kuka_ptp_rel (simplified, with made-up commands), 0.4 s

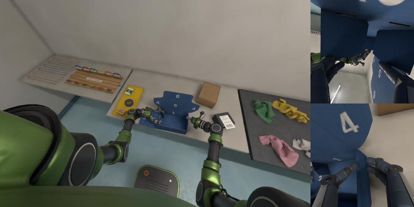R joints 9 -1 92 68 -73 59, 579 -147 892, 60 30 -74, 5 -94 -34, 21, tips 0 -20 145, 12 19 146, -12 19 147. L joints 12 9 60 91 -62 160, 537 82 887, -3 -99 -13, 100 -2 -9, 82, tips 0 48 146, 12 -53 146, -12 -49 147. Torso joints 703. Base. Head 15 55. Camera 100 18 1698, 55 15 -82, 26 -97 0

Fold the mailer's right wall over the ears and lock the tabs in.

R: PTP_REL {A1 0.02, A2 0.51, A3 -3.86, A4 1.01, A5 1.15, A6 -3.26}
R: GRIP(21.2)
L: PTP_REL {A1 -0.05, A2 0.09, A3 -0.14, A4 0.01, A5 0.05, A6 -0.02}
L: GRIP(83.7)
